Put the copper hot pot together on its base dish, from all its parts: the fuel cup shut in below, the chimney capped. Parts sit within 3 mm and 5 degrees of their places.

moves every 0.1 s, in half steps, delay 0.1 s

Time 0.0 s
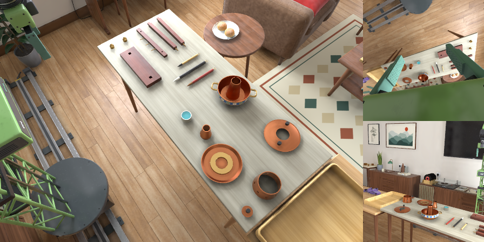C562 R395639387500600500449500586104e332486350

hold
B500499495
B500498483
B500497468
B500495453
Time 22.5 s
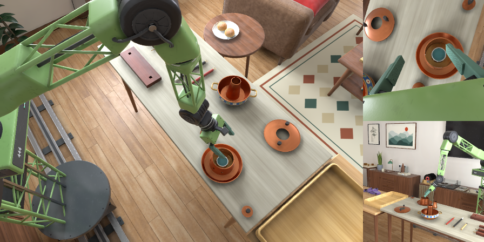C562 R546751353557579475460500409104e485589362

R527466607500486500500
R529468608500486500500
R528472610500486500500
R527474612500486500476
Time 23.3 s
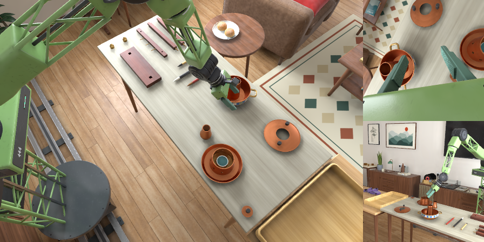C562 R558738401560579486478500402080e475584390

R527490612500488500500
R528496610501488498500
R526504598501490498500
R520516581500492500500
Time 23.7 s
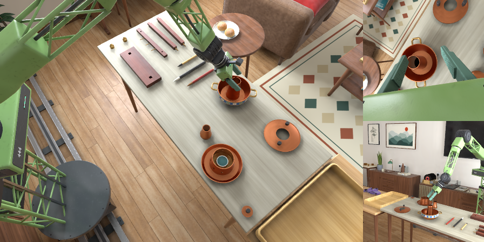C562 R564737424561579491486500401080e471587402

R513532550502494501500
R507540522
R502538505
R501528503
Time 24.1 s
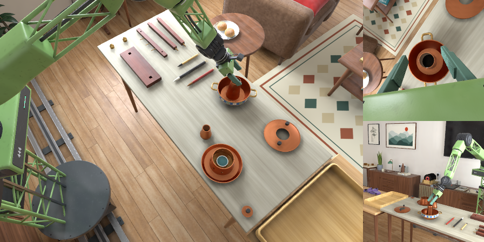C562 R566744434561579494490500401080e472596408

R500512500
hold
R500502500
hold
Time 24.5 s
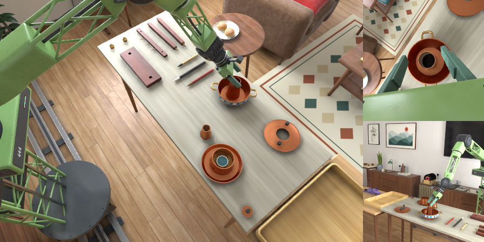C562 R566746434561579494490500401080e473599409

R500502500
R500508500
R498516499
R497528497498498499500
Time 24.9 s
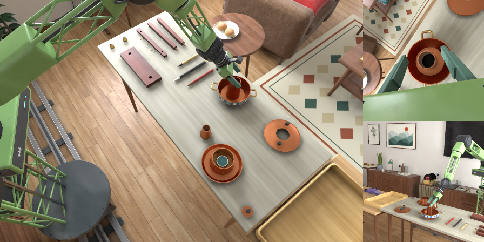C562 R566748434561579494490500401080e473599409

R498534495
R499530497
R498522499500500500480
R498514499
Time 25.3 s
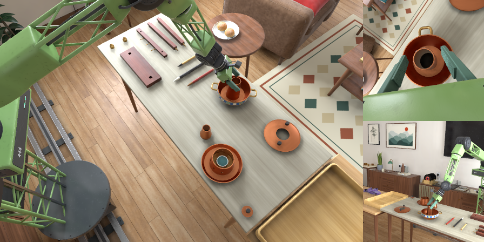C562 R566754433561579494491500400079e475604410

R500512500
hold
hold
R500498500500500500480
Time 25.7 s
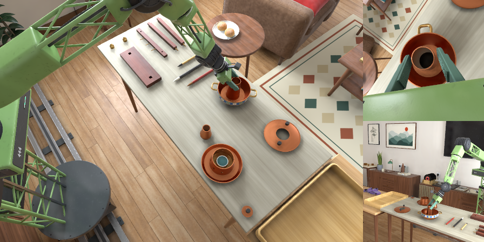C562 R566756433561579494491500400060e475606410

hold
hold
hold
hold
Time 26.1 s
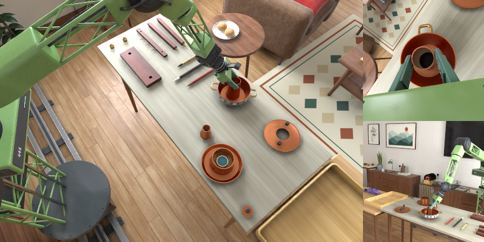C562 R566756433561579494491500400050e475606410

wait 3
R500494500
R499486497
R497470490500502500500
R495454479
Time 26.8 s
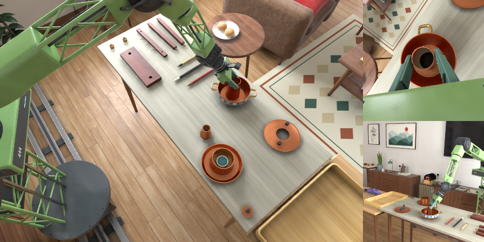C562 R566755433561579494491500400050e475605410

R488444453500504500500
R480444424500506500500
R479450406500506500500
R476458401500506500500
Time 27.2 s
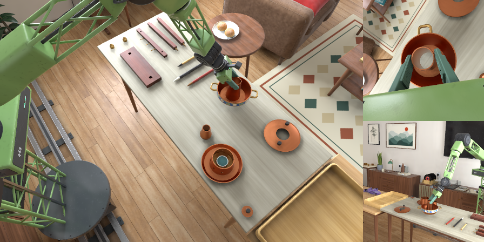C562 R563745423561579492488500401049e474594403

R475464398498506499500
R473466397498506499500
R474470395500508500500
R475474394500508500500
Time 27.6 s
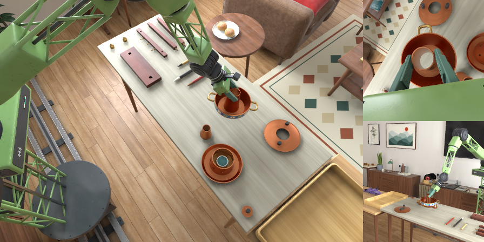C562 R558737402561579489484499401049e474583390

R474474395500508500500
R474476395500508500500
R475478394500508500500
R475482394500508500500
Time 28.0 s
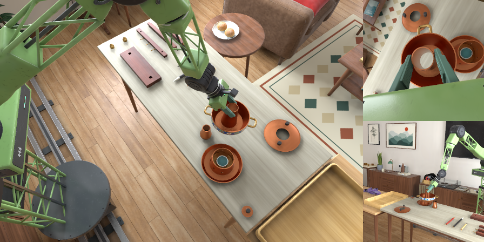C562 R553732379560579486478500402049e474575376

R473486393500510500500
R474488395498510499500
R476494401498510499500
R477504411500510500500
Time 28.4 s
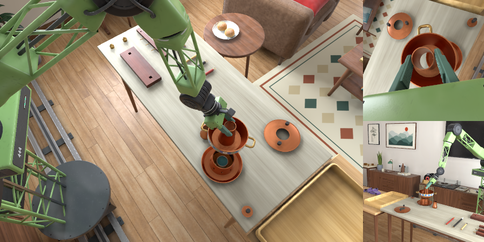C562 R548730356559579482472500404049e475570360

R483514433500508500500
R488522454500506500500
R493522478
R498516495
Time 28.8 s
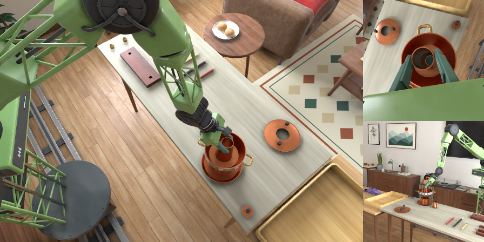C562 R544733340558579479466500406049e477571350

R499506502
hold
hold
hold
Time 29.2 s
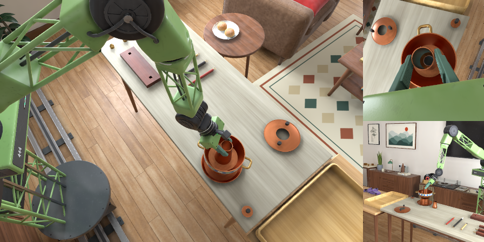C562 R544736340558579479466500406049e479573350

R500500500501500498500
R502504501501500496500
R500508500503500497500
R500510500
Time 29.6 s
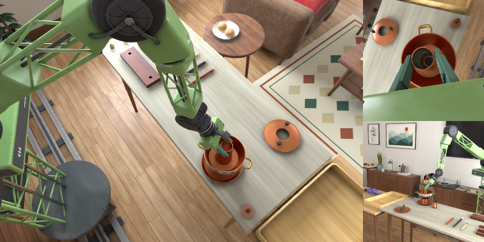C562 R544737340559578479466501406049e479574350

R500510500
R500510500
R500506500
R498504499
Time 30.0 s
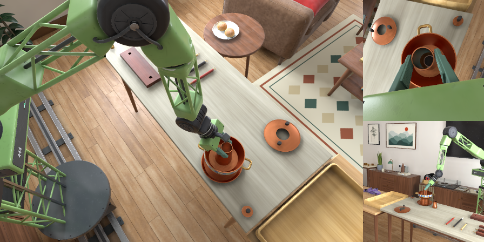C562 R544740340559578480466502406049e481577349

hold
hold
R500496500
hold
R500500500501500498516
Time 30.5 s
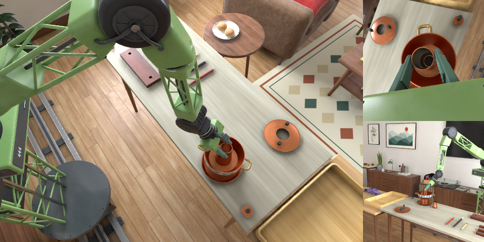C562 R544740339559578480466502406049e481578349

hold
hold
hold
R500500500
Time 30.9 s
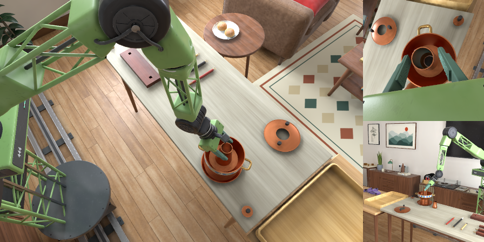C562 R544740339559578480466502406066e481578349

R500488500
R500474500
R500458500
R506450502
R527460508
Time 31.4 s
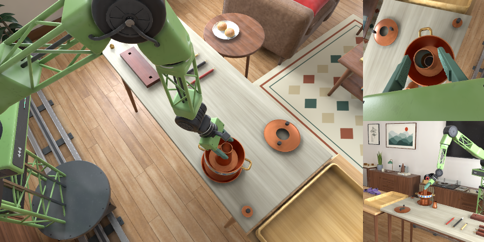C562 R545735339560578480466502406066e479573349

R554480517
R580504525499502502500
R596518529499504502500
R602528529498506499500
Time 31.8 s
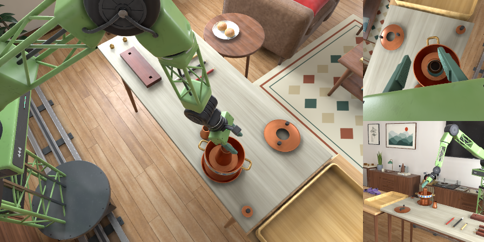C562 R555730343559578480465502406066e478572351

R602536529498506499472
R602542529500506500500
R601544528500508500500
R599548528498508499500
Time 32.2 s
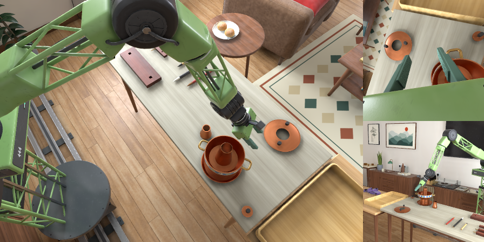C562 R577738349557579477461501408057e485587356

R596552529498508499500
R595556526500506500500
R591558525500506500500
R583564524499506497500
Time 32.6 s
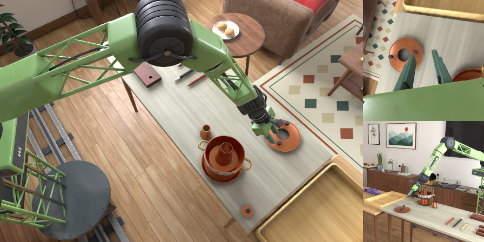C562 R598749355555579473456500410038e492607361

R571566521499504497500
R549566513
R524560505
R508546501
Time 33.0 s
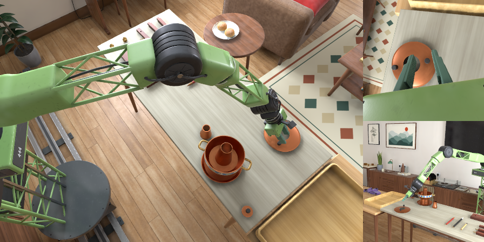C562 R613762360554579471453500412038e497631364

R503530499
R499516497
hold
hold
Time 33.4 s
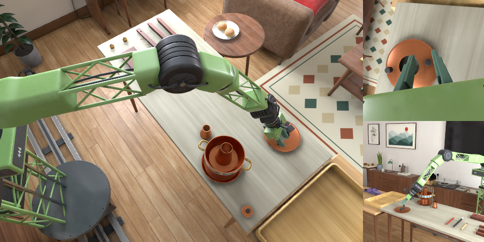C562 R614770360555578471453500412038e498638364

hold
R494508498
R489516496499502502500
R489524496
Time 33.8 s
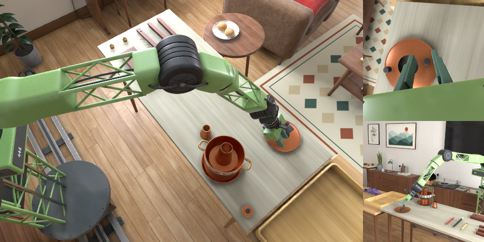C562 R613771360555578471453500412038e498638364

R496526499500500500488
R498522499
R500516500
R500508500
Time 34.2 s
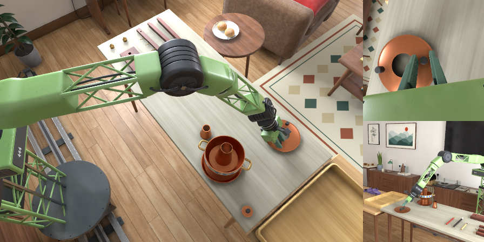C562 R612775359554579471452500412026e499641364

hold
R500500500500500500474
hold
R500500500
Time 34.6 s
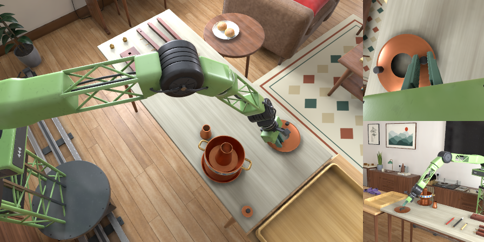C562 R612776359554579471452500412017e499642364

hold
hold
hold
R500492500
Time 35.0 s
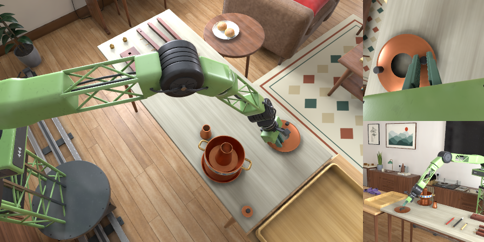C562 R612776359554579471452500412016e499642364

R498482499
R498460499
R493438497502500501500
R479414492
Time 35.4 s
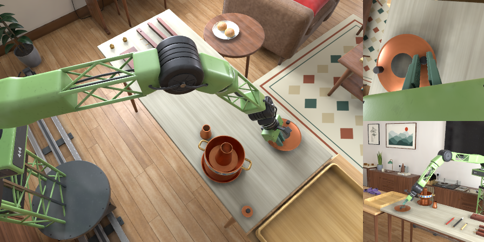C562 R611771359554579470453500412016e498639364

R465402484
R450402479500498500500
R440410472
R429416468
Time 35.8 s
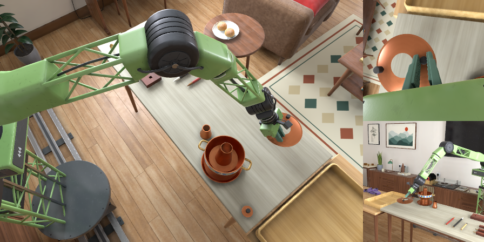C562 R603751355555579471454500411016e495616362

R423422466500498500500
R418430464
R415436460
R411442459501500503500
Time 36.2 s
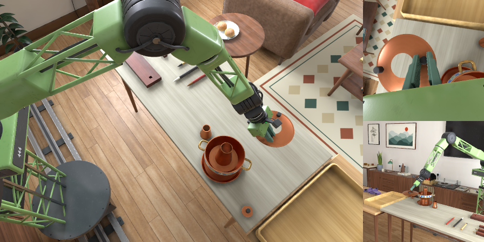C562 R586735348555578472455500411016e487592357

R409446458501498503500
R407452457
R403458456500500500500
R402464455
